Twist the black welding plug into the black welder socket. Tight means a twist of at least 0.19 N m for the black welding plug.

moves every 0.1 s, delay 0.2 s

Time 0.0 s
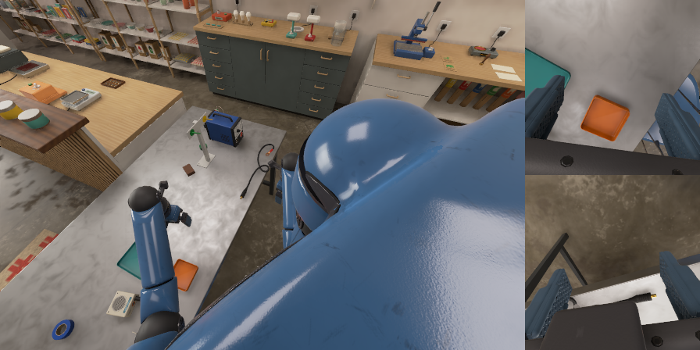C554 R520692360498600509445506417094e522659279 L414680321496599514600505492094e438648241

hold
B500498501
B500494502
B501489504
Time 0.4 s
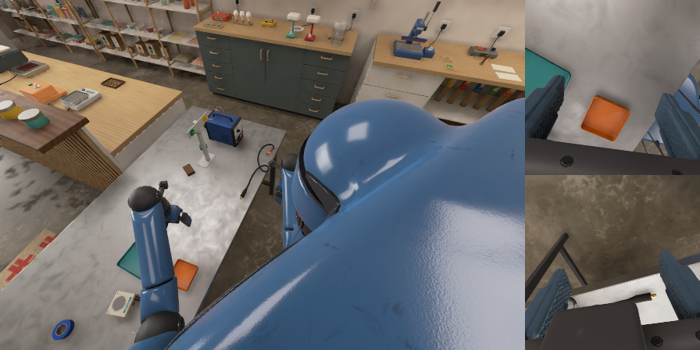C554 R520692360498600509445506417094e522659279 L414680321496599514600505492094e438648241

B501483506
B501477508
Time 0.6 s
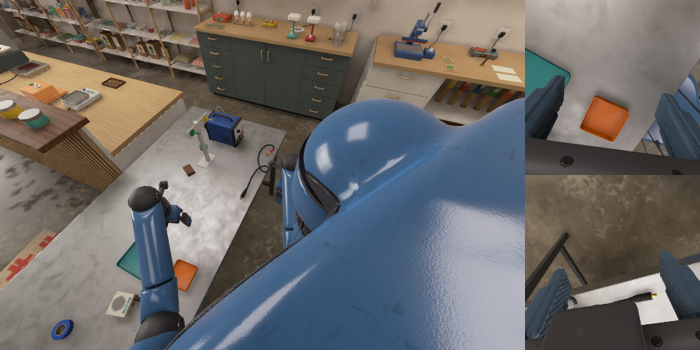C554 R520692361498600509445507417094e522659279 L414680322496599514600505492094e438648241

B502472510
B503467512
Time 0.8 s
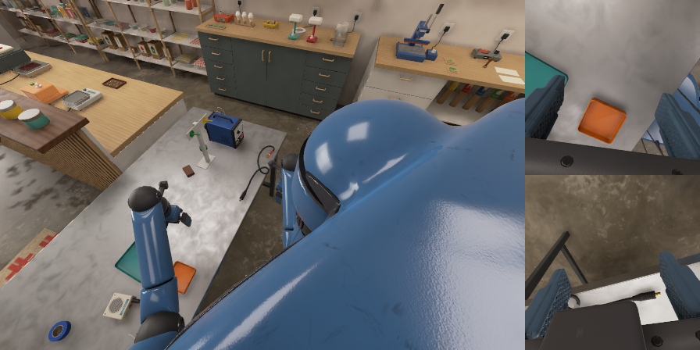C554 R520692361498600509445507417094e522659279 L415680322496599514600505492094e438648241

B503463513
B502459515
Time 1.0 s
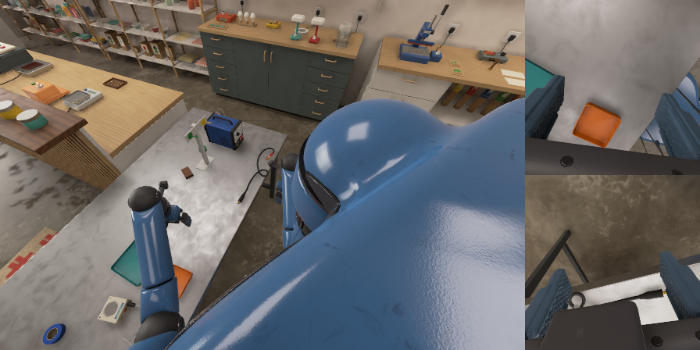C554 R520692360498600509445507417094e522659280 L414680321496599514600505492094e438648241

B503455517
B504451518
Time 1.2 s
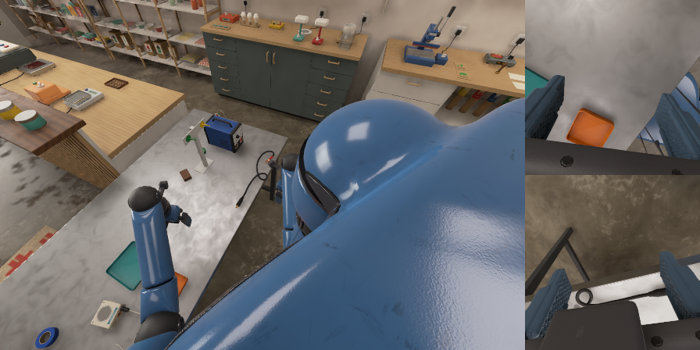C554 R520692360498600509445506417094e521659278 L414680321496599514600505492094e437648240

B504448519
B504446520
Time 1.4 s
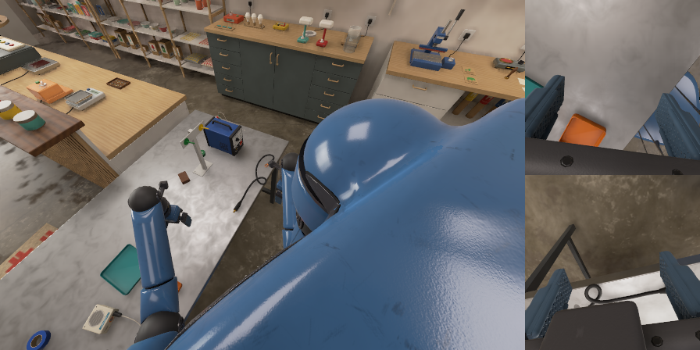C554 R520692360498600509445507417094e521659277 L414680322496599514600505492094e437648240

B504444520
B504442521
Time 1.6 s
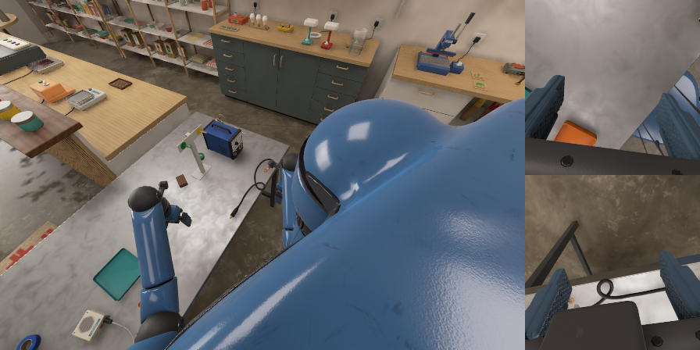C554 R520692360498600509445506417094e521659277 L414680321496599514600505492094e436648239

B504441521
B504442521
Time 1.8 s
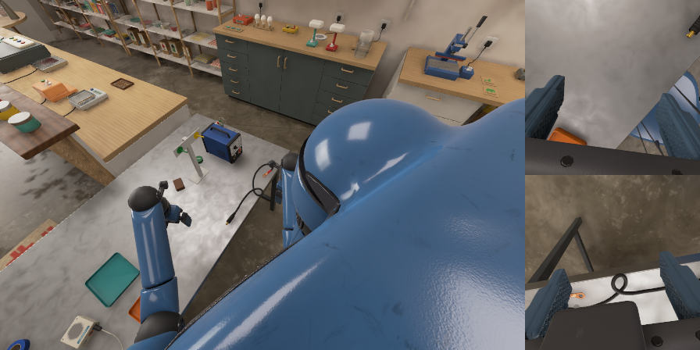C554 R520692360498600509445506417094e521659276 L414680321496599514600505492094e436648239

B504442521
B505442521
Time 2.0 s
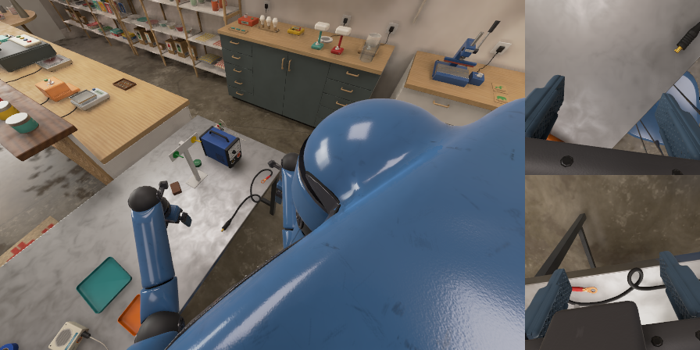C554 R520692360498600509445506417094e520659277 L414680321496599514600505492094e436648239

B505444521
B504446520
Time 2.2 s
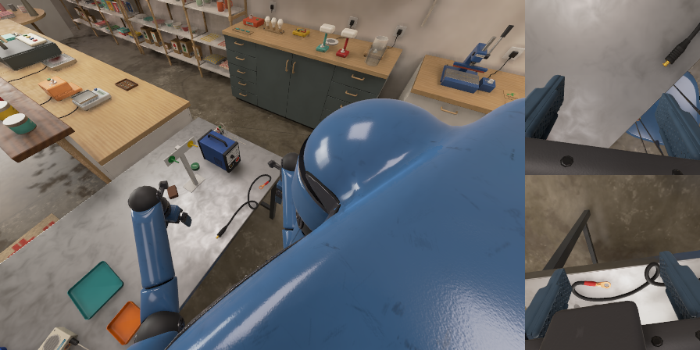C554 R520692360498600509445506417094e520659277 L414680321496599514600505492094e436648239

B503448519
B503451518
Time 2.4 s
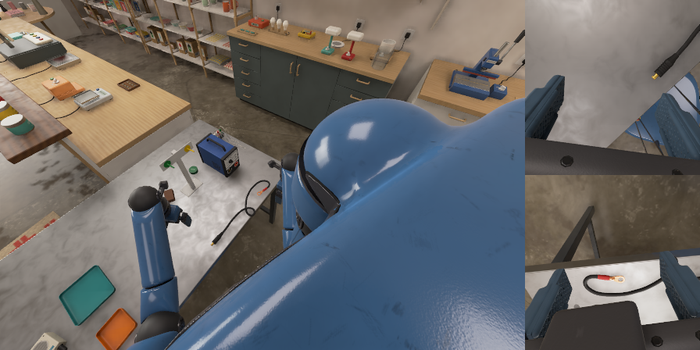C554 R520692360498600509445506417094e520659276 L414680321496599514600505492094e436648239

R500499499 B503455516
B503459515
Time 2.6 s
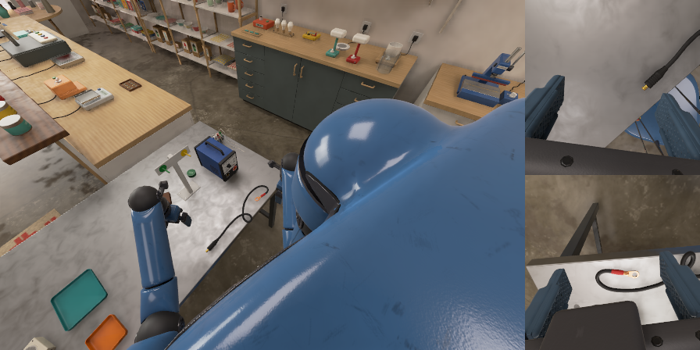C554 R520692360498600509445506417094e521659277 L414680321496599514600505492094e436648239

B503463514
B502467512
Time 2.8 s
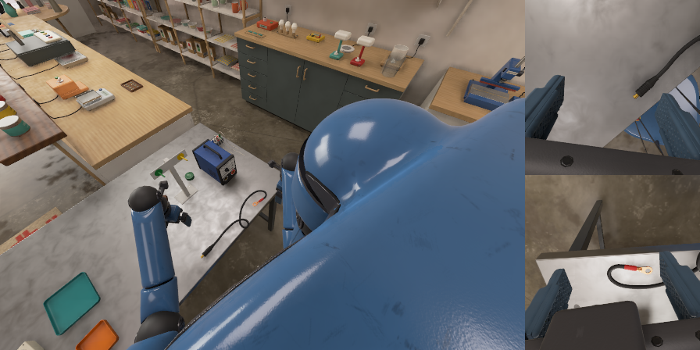C554 R519692360498600509445506417094e520659277 L414680321496599514600505492094e436648239

B502472510
B502478508
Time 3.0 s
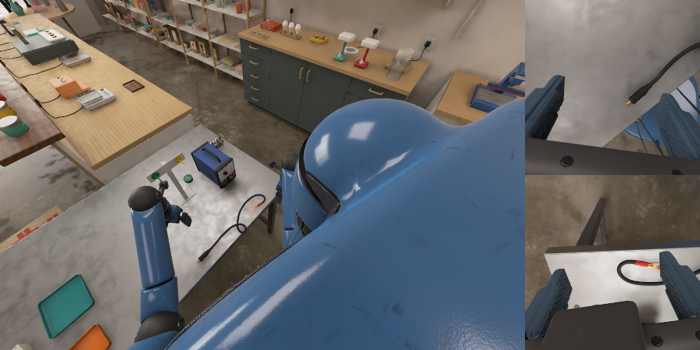C554 R520692360498600509445506417094e521659277 L414680321496599514600505492094e437648239

B501483506
B500488504
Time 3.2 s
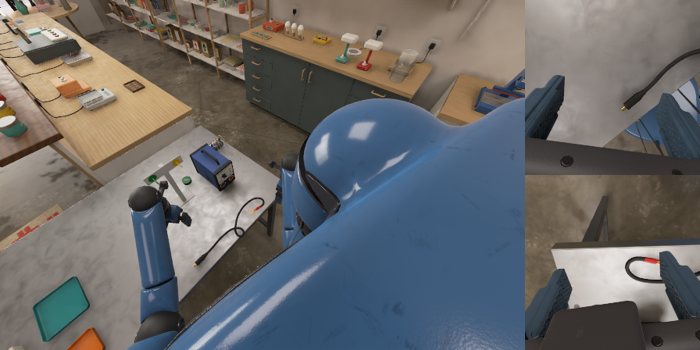C554 R520692360498600509445506417094e521659278 L414680321496599514600505492094e437648239

hold
hold
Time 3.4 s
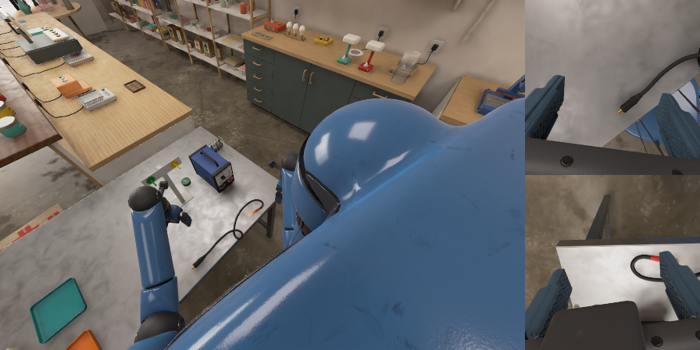C554 R520692360498600509445506417094e521659278 L414680321496599514600505492094e437648240

hold
hold
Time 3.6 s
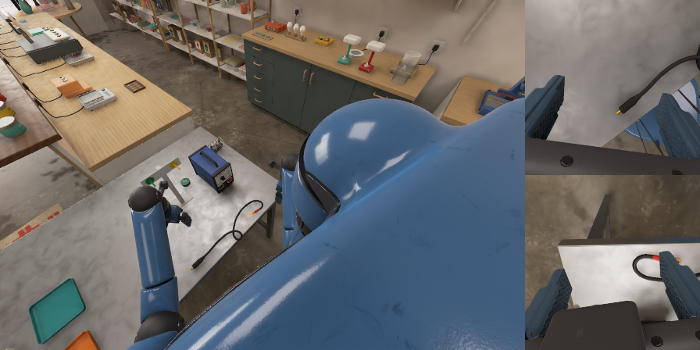C554 R519692360498600509445506417094e522659279 L414680321496599514600505492094e437648240

hold
hold
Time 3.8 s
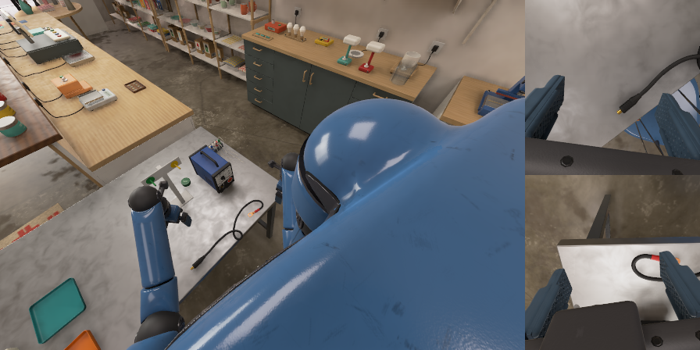C554 R520692360498600509445506417094e522659280 L414680322496599514600505492094e438648241

hold
hold
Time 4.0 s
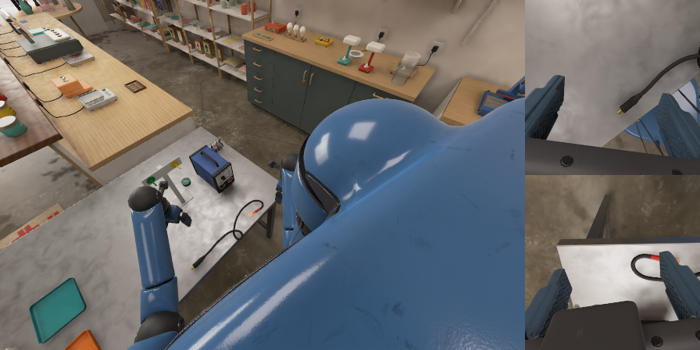C554 R520692360498600509445506417094e522659279 L414680321496599514600505492094e438648241

hold
R498500499500498500460 L498500499
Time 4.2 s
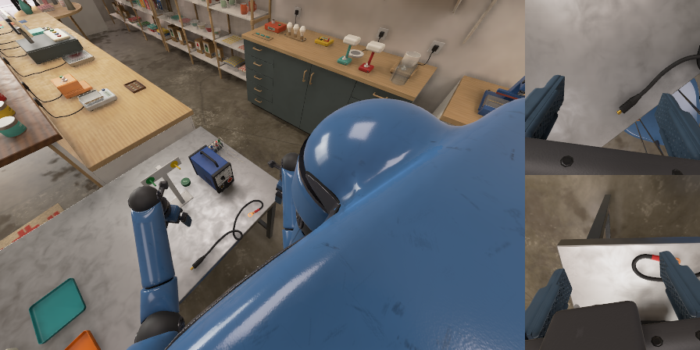C554 R520692360498600509445506417094e522659279 L414680321496599514600505492094e438648241

R489502500500488501460 L494501498502499501500
R479504501499476503460 L487501496504497501500
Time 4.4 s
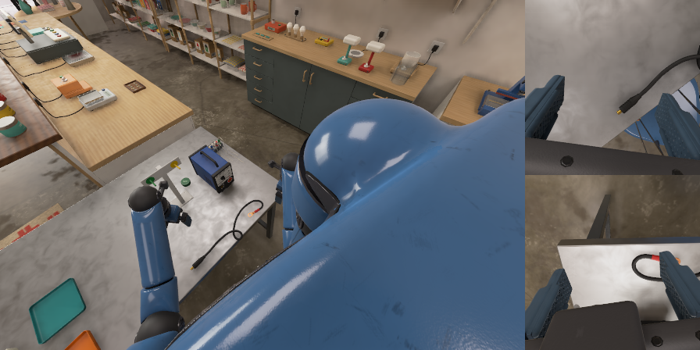C554 R520692360498600509446506416094e522659279 L414680321496599514600505492094e438648241

R466507501499461504500 L479502492505495502500
R456509498500450506460 L474502490507494503500
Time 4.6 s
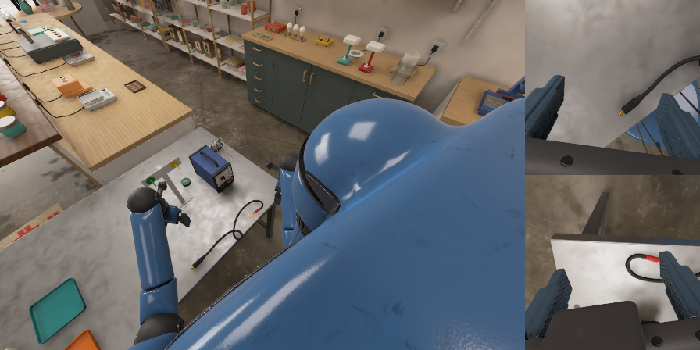C554 R516693360496600508456506410094e522659279 L412680321495599516600506493094e438648240

R451509495501446508467 L472502488508493503500
R451507492502446509500 L471501487508493503500
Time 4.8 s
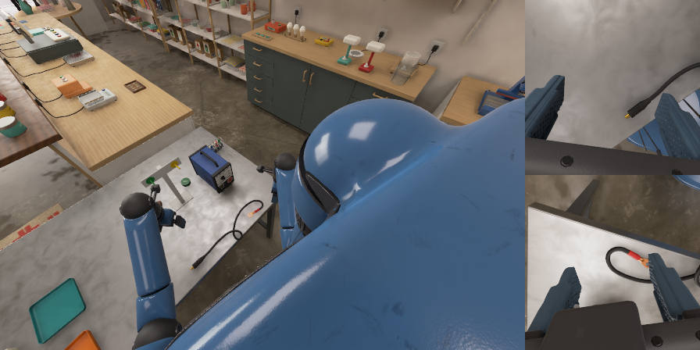C554 R508695360490599505488504401065e522659281 L407681319493598520600508498094e437649237

R452506489504446510500 L472500486508493504500
R453506486504446511500 L474499485507493504500
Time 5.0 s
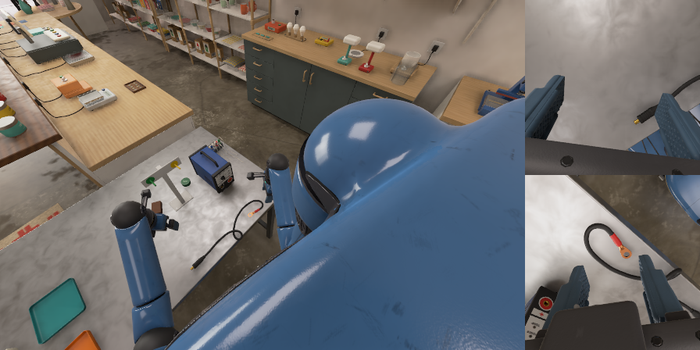C554 R497697359483599500528505404054e522659282 L401681316490596525599510504094e437651233

R454506484505446512500 L474498484507494504500
R455505481506447513500 L474497484507494504500
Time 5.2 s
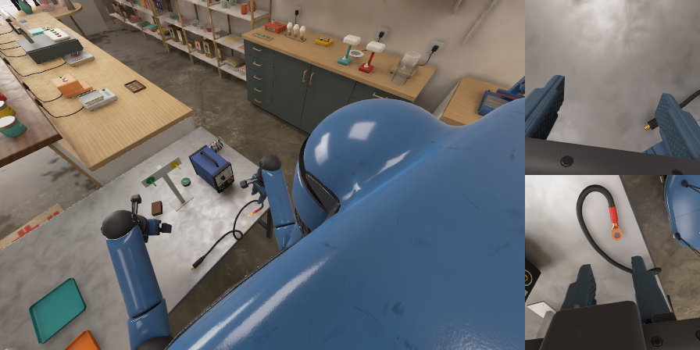C554 R487698356477597495564511424040e521659284 L395681313485594530599512510094e437653229

R456504478506448514500 L475496483507493505500
R457502476506449516500 L476496481507493505500
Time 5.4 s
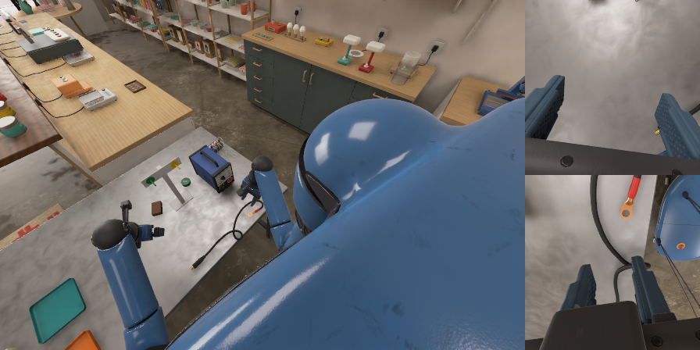C554 R477700353472595488587520456040e520659285 L389680310481592535598514515094e436654225

R458501473507450518500 L477495480507493505500
R460501470507450519500 L477494480507493505500
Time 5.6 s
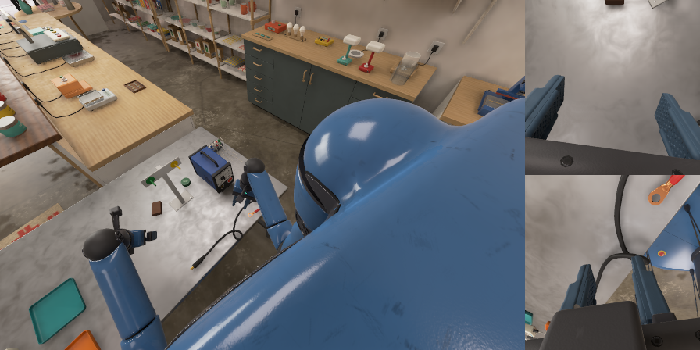C554 R467700348468593480595531493040e519659287 L384679306476589538596517521094e437655221

R463500468507451520500 L478493479507493505500
R464499468507453521500 L479492478507493505500
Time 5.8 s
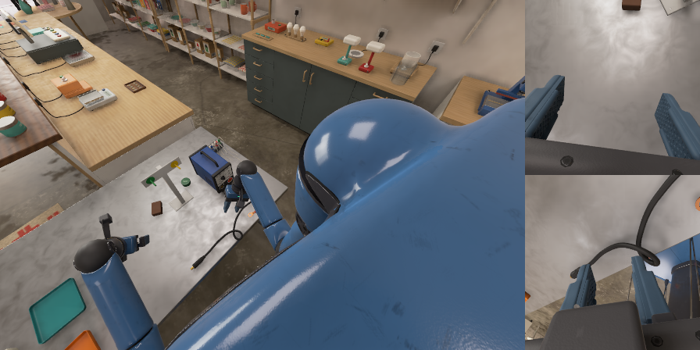C554 R458701342464589472585543530040e518659288 L379678301471586542594519527094e438656217

R466499466507454523500 L480491477506493506500
R468498463507454525500 L481490476506493506500
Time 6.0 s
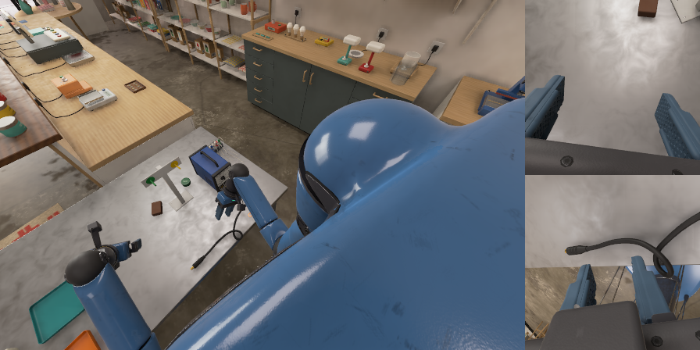C554 R450701335463586463561552560040e516658289 L374677297466583544592521533094e440657213

R470497462507455527500 L483490476506493506500
R472496461506457527500 L483489475506494506500
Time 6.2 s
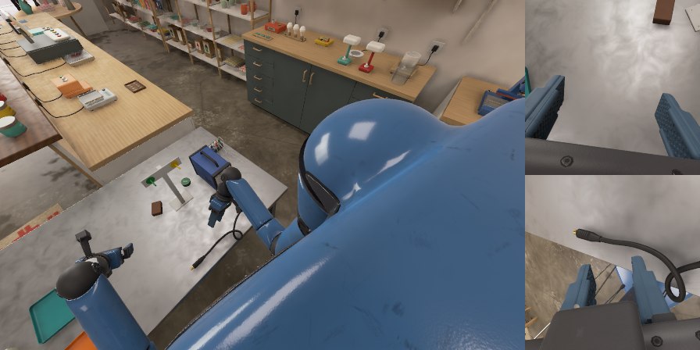C554 R443701327463581455527556578040e514658290 L369675292460579546589523539094e442658209

R475495459505459528500 L484488475505494507500
R478494461504462529500 L486488475505493506500
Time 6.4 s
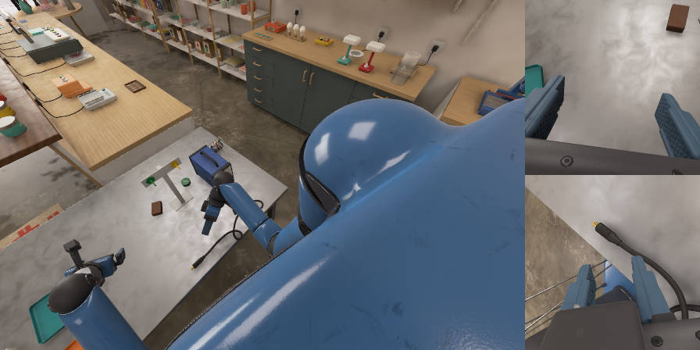C554 R437700319464576446488553584040e512658291 L366672286454575548586525544094e444659206

R484495470503471523500 L490491481504495505500
R491497482502483514500 L494494489502497503500
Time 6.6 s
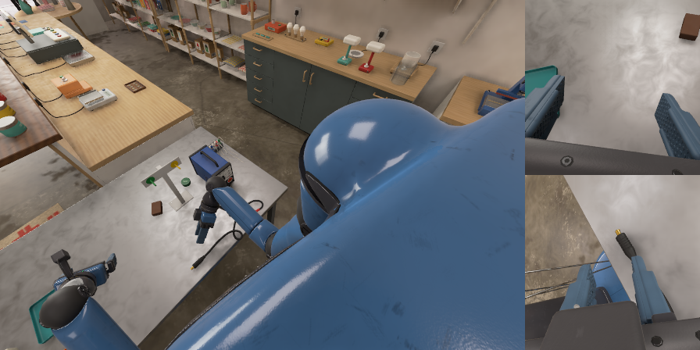C554 R431699310466571438453544576040e510657291 L362670281448571548583527549094e446659203

R496499492501493507500 L498497495
R499500498500498502500 L499498499500499501500
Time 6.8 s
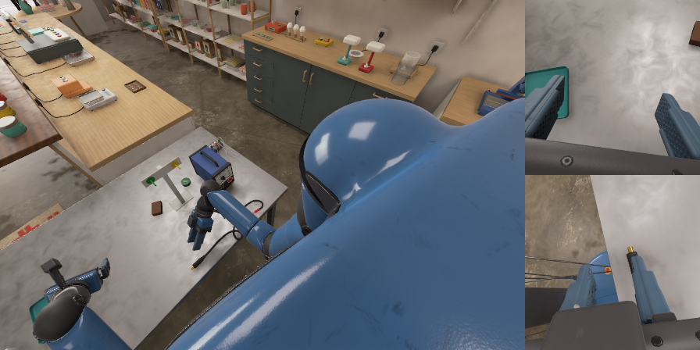C554 R428698304468567433433533566040e508657292 L360668277444568549580528553094e449659201

hold
hold
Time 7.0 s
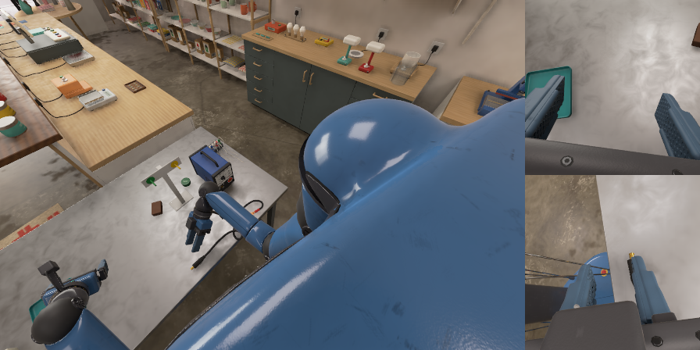C554 R428698303468566433429530564040e508657291 L360668276444567548580528553094e449659200

L501501500
R500504500e500504500 L501505499e500504500
